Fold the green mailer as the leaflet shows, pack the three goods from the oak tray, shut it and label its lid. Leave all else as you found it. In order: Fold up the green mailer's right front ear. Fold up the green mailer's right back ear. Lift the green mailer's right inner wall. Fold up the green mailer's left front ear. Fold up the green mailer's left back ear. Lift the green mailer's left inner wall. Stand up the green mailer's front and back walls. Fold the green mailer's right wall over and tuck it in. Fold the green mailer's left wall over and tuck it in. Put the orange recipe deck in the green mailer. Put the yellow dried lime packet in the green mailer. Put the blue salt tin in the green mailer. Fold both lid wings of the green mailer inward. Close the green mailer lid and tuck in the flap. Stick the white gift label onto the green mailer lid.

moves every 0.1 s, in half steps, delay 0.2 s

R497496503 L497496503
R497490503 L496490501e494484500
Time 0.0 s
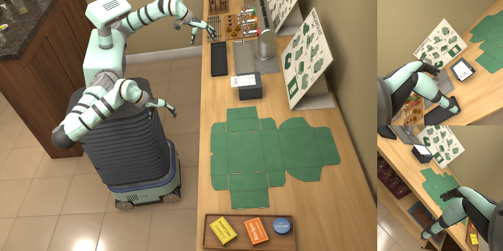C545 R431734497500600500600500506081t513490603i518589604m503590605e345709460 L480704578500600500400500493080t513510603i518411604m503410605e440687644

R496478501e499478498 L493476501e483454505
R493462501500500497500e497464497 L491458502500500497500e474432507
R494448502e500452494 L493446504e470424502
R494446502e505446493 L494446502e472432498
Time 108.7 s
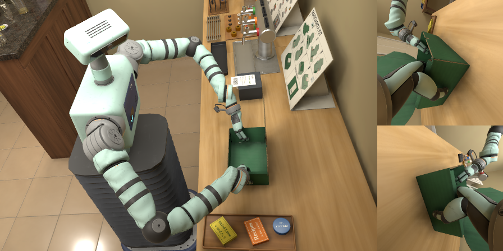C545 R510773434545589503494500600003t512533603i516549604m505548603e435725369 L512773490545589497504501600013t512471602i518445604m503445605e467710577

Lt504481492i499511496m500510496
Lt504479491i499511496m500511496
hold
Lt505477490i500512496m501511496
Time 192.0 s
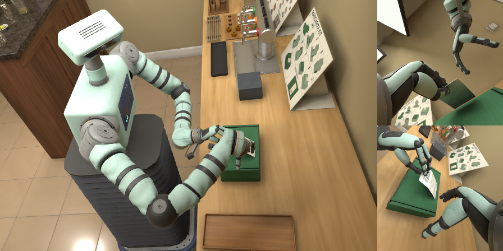C545 R506741436495600493553509584081t512492604i518587605m503587605e444704370 L497745463588543480456590496000t514475604i519466602m504464604e445746546

R501508531 L487520503501500510500e493504501
R502520557 L488520505502500511500t502494498m500502499e496502501
R504528571 L491522505502500514500e493504501
R503536570 L494522502502500514500e494506500
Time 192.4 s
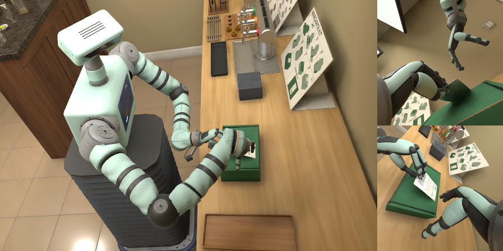C545 R507743440495600493553509584081t512492604i518588605m503587605e447706374 L495750463585548479450587496000t514475604i519466602m504464604e443747546

R501544544 L497520503502500511500
R499546517 L498516501502500509500
R498528504 L500508500501500504500
hold
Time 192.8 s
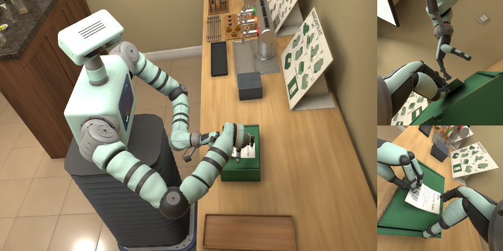C545 R508754451495600492553509584081t512492604i518587605m503587605e450712380 L494756463580557481441581498000t515475603i519466602m504464604e442749546

hold
hold
hold
hold
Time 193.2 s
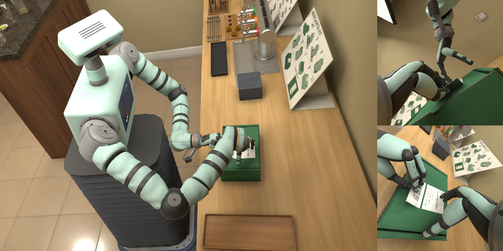C545 R508755452495600493553509584081t512492604i518587605m503587605e450713381 L494756463579558481441581498000t515475603i519466602m504464604e442749546

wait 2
R500506503
R500516503
R497516503
R497512503
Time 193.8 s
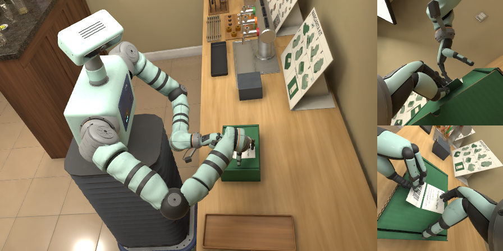C545 R508758452496600493553509584081t512492604i518587605m503587605e449714381 L494756463579558481441581498000t515475603i519466602m504464604e442749546

R497510503
hold
R496500501m501501501
R489490502
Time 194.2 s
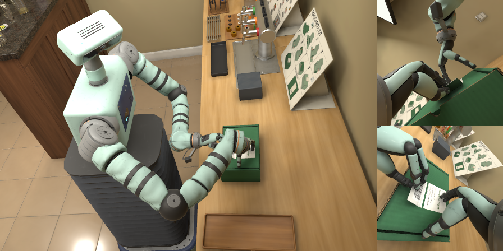C545 R508758452497600494554507584081t512492604i518587605m503587605e449715381 L494756463579558481441581498000t515475603i519466602m504464604e442748546

R471488507
R456490507 L497496503
R461498505 L496496501
R477506504
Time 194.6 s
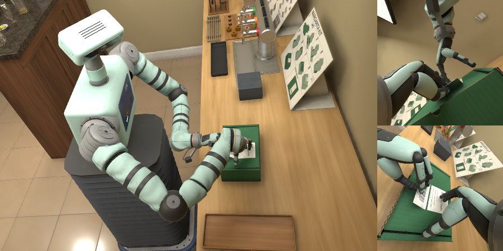C545 R502757452496600493554508584081t512492604i518587605m504588605e447714378 L494756463579558481441581498000t515475603i519466602m504464604e442749546

R490510504
R497512503
Lt502494499i498504498m500503498
hold
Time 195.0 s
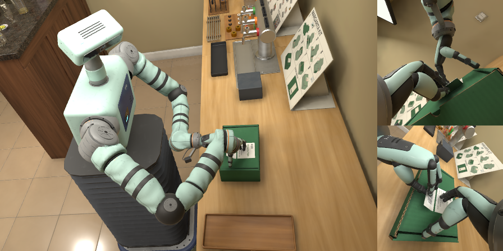C545 R500758453497600494554507584081t512492604i518587605m503587605e446715378 L494756463579558481441581498000t515475603i519466602m504464604e442749546

hold
Lt501497499i498503498m500501499
Lt500500499i500499500m500500501
Lt500501499m500499500
